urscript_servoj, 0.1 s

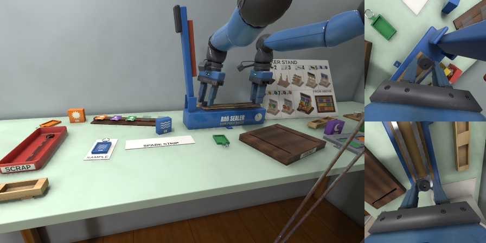R joints -17 28 55 0 -83 113, 570 -71 103, 0 0 -100, 99 -11 0, 38. L joints -10 25 59 -9 -85 -50, 572 165 105, 0 16 -99, 87 49 8, 38. Torso joints 845. Base. Camera -110 443 299, 90 -24 -37, -25 -97 3
servoj([-0.2903, 0.4826, 0.9578, -0.0047, -1.4403, 1.9716]) # right
rq_move(152) # right
servoj([-0.1703, 0.4368, 1.0276, -0.1534, -1.4923, -0.8652]) # left
rq_move(151) # left
set_torso([0.845])
set_base([0.000, 0.000, 0.0000])

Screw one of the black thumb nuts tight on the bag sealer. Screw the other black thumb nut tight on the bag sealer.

servoj([-0.2909, 0.4826, 0.9579, -0.0053, -1.4408, 1.9693]) # right
servoj([-0.1710, 0.4329, 1.0326, -0.1546, -1.4926, -0.8636]) # left
set_base([0.000, 0.000, 0.0006])
